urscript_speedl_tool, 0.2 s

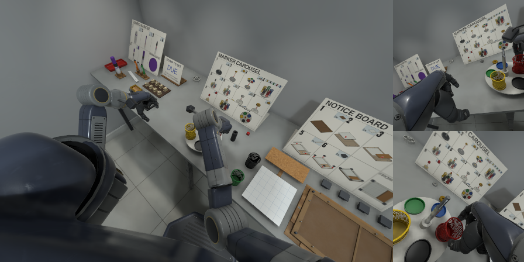R 98 568 404, 0 100 1, 68 -1 73, 36, tips 15 11 124, 15 79 125, 6 45 63, -10 43 56, -22 42 51. L -196 468 446, 22 97 6, -42 14 -90, 40, tips 15 -9 125, 15 -85 126, 6 -43 74, -10 -40 66, -22 -39 60. Base. Camera 680, 0 81 59, 100 0 0

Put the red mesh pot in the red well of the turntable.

speedl(in_tool([-0.125, 0.030, -0.083, 0.01, 0.05, 0.00]), a=5) # right
rq_move(142) # right
set_thumb([0.000, -0.017, 0.000]) # right
set_index([0.000, 0.023, 0.000]) # right
set_middle([0.000, -0.005, 0.025]) # right
set_ring([0.001, -0.001, 0.016]) # right
set_little([-0.002, -0.010, 0.021]) # right
speedl(in_tool([0.230, 0.033, 0.077, -0.11, -0.08, 0.20]), a=5) # left
rq_move(147) # left
set_thumb([0.000, 0.000, 0.000]) # left
set_index([0.000, 0.000, 0.000]) # left
set_middle([0.000, 0.000, 0.000]) # left
set_ring([0.000, 0.000, 0.000]) # left
set_little([0.000, 0.000, 0.000]) # left
set_base([0.000, 0.000, 0.00])
